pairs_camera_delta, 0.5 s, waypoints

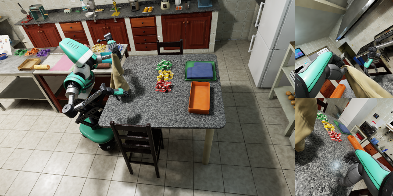R -221 -5 1715, 27 64 72, 85 -51 14, 60, tips 15 9 124, 21 84 125, 4 84 125, -12 85 122, -27 87 109. L -310 -411 1740, 34 94 3, -17 3 99, 0, tips 17 -49 121, 18 -62 126, 4 -54 124, -12 -53 122, -28 -54 109. Base. Camera 2109, -13 -73 -68

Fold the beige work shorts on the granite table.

R: position x=+0 y=+0 z=+0 grip=+1 thumb thumb_x=+0 thumb_y=+0 thumb_z=+0 index index_x=+0 index_y=+0 index_z=+0 middle middle_x=+0 middle_y=+0 middle_z=+0 ring ring_x=+0 ring_y=+0 ring_z=+0 | L: position x=+43 y=+24 z=+46 rotation rx=+2.5 ry=-0.9 rz=+0.5 thumb thumb_x=+3 thumb_y=-25 thumb_z=-16 index index_x=+2 index_y=+25 index_z=-11 middle middle_x=+1 middle_y=+7 middle_z=-4 ring ring_x=+0 ring_y=+0 ring_z=+0 little little_x=+0 little_y=-1 little_z=+0 | base forward=+0 left=+0 turn_left=+0.0
